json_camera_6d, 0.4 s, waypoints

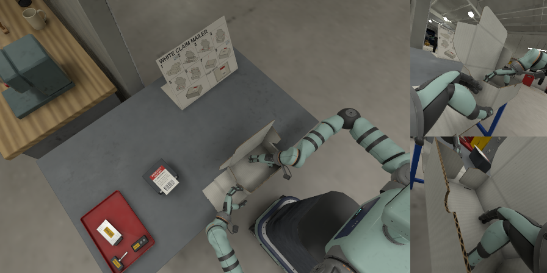R 270 132 1102, -3 35 94, -96 -28 7, 81, tips 13 -12 102, 18 89 104, 3 90 105. L 168 266 1010, 86 -22 47, 33 93 -18, 41, tips 13 -12 104, 18 -65 105, 3 -67 105. Base. Camera 1887, 0 -36 -93
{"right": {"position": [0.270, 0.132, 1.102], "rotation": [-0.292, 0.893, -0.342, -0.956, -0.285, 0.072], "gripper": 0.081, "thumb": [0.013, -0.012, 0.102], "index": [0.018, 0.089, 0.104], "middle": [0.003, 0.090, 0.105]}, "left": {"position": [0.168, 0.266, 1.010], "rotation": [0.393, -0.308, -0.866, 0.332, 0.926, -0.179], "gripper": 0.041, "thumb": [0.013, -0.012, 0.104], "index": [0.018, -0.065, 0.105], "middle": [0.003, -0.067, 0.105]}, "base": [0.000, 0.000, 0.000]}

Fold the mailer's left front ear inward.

{"right": {"position": [0.270, 0.136, 1.113], "rotation": [-0.297, 0.890, -0.346, -0.955, -0.283, 0.091], "gripper": 0.073, "thumb": [0.016, -0.006, 0.103], "index": [0.018, 0.089, 0.104], "middle": [0.003, 0.084, 0.107]}, "left": {"position": [0.201, 0.241, 1.020], "rotation": [0.394, -0.310, -0.865, 0.336, 0.925, -0.179], "gripper": 0.043, "thumb": [0.013, -0.012, 0.104], "index": [0.018, -0.067, 0.106], "middle": [0.003, -0.066, 0.105]}, "base": [0.000, 0.000, 0.000]}
